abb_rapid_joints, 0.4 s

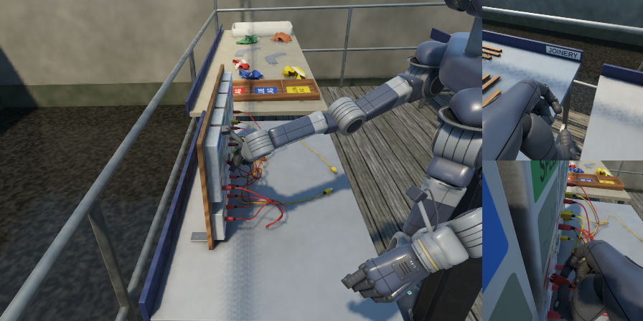R joints -37 81 -21 4 -27 -89 142, 672 37 187, 53 -3 -85, 0 -100 3, 2, tips 15 35 105, 20 57 109, 6 46 62, -10 43 55, -22 42 50. L joints 57 22 29 122 44 -115 6, 297 462 241, 49 -37 -79, -64 -77 -3, 15, tips 17 -26 106, 17 -68 108, 7 -44 74, -10 -40 66, -22 -39 60. Torso joints 614. Base. Camera 390 963 809, 22 -82 -53, -97 -24 -3
T_ROB_R: MoveAbsJ [-37.3,80.6,-21.5,3.5,-27.2,-89.3,142.4], vmax, fine, tool0;
T_ROB_R: g_MoveTo 1.5;
T_ROB_R: Set_thumb [15.2,34.9,105.4];
T_ROB_R: Set_index [19.6,57.2,108.8];
T_ROB_R: Set_middle [6.4,45.6,62.3];
T_ROB_R: Set_ring [-10.1,42.9,55.4];
T_ROB_R: Set_little [-22.1,41.6,50.4];
T_ROB_L: MoveAbsJ [56.7,21.7,29.4,122.4,44.4,-115.3,6.3], vmax, fine, tool0;
T_ROB_L: g_MoveTo 14.6;
T_ROB_L: Set_thumb [16.7,-26.1,106.2];
T_ROB_L: Set_index [17.3,-67.8,107.8];
T_ROB_L: Set_middle [6.6,-43.7,74.1];
T_ROB_L: Set_ring [-10.1,-40.0,66.0];
T_ROB_L: Set_little [-21.7,-38.8,60.0];
Set_torso [614.2];
Set_base [0.0,0.0,0.0];

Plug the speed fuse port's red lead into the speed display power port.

T_ROB_R: MoveAbsJ [-36.2,77.4,-21.6,10.3,-27.3,-92.5,141.0], vmax, fine, tool0;
T_ROB_R: g_MoveTo 0.0;
T_ROB_R: Set_thumb [17.2,41.0,102.4];
T_ROB_R: Set_index [20.2,47.9,102.8];
T_ROB_R: Set_middle [6.5,45.7,62.3];
T_ROB_R: Set_ring [-10.6,42.5,55.7];
T_ROB_R: Set_little [-21.4,41.8,51.4];
T_ROB_L: g_MoveTo 15.0;
T_ROB_L: Set_thumb [16.8,-26.0,106.2];
T_ROB_L: Set_middle [6.6,-43.8,74.2];
T_ROB_L: Set_ring [-10.2,-39.9,65.8];
T_ROB_L: Set_little [-21.4,-38.7,60.1];
